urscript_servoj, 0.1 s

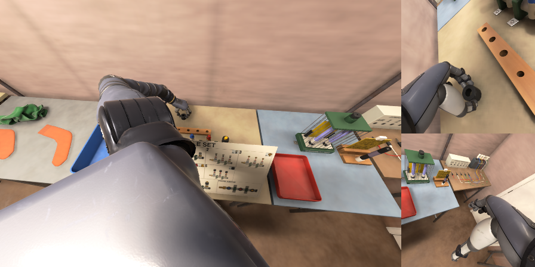R joints -2 119 20 113 104 -62 35, 476 -354 537, 0 0 -100, 100 0 0, 96, tips 15 -12 123, 21 106 124, 4 106 125, -13 107 122, -28 104 102. L joints -20 70 -15 58 142 -47 -103, 313 608 27, 0 0 -100, -82 57 0, 30, tips 15 -23 124, 24 -67 125, 6 -68 125, -10 -40 65, -21 -39 59. Torso joints 888. Base. Head 57 58. Camera 88 58 735, 29 44 -85, 83 -55 0
servoj([-0.0393, 2.0808, 0.3569, 1.9746, 1.8102, -1.0742, 0.6040]) # right
rq_move(0) # right
set_thumb([0.015, -0.012, 0.123]) # right
set_index([0.021, 0.106, 0.124]) # right
set_middle([0.004, 0.106, 0.125]) # right
set_ring([-0.013, 0.107, 0.122]) # right
set_little([-0.028, 0.104, 0.102]) # right
servoj([-0.3538, 1.2259, -0.2632, 1.0199, 2.4839, -0.8126, -1.8011]) # left
rq_move(176) # left
set_thumb([0.015, -0.023, 0.124]) # left
set_index([0.024, -0.067, 0.125]) # left
set_middle([0.006, -0.068, 0.125]) # left
set_ring([-0.010, -0.040, 0.065]) # left
set_little([-0.021, -0.039, 0.059]) # left
set_torso([0.888])
set_base([0.000, 0.000, 0.0000])
set_head([0.9871, 1.0133])

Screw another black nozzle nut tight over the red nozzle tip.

servoj([-0.3749, 1.2379, -0.2507, 1.0354, 2.4943, -0.8072, -1.7981]) # left
rq_move(217) # left
set_thumb([0.016, -0.039, 0.121]) # left
set_index([0.023, -0.060, 0.124]) # left
set_middle([0.006, -0.063, 0.123]) # left
set_ring([-0.010, -0.040, 0.062]) # left
set_little([-0.021, -0.040, 0.056]) # left
set_base([0.000, 0.000, 0.0005])
